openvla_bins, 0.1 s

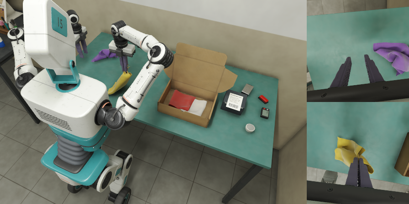R -162 -187 1213, 0 63 77, 94 26 -21, 3. L -459 -319 1405, -1 63 77, 34 -73 60, 39. Base. Camera 1018, 1 -63 -77

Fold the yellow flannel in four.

134 132 130 128 128 128 0 128 128 128 128 128 128 77 128 128 128
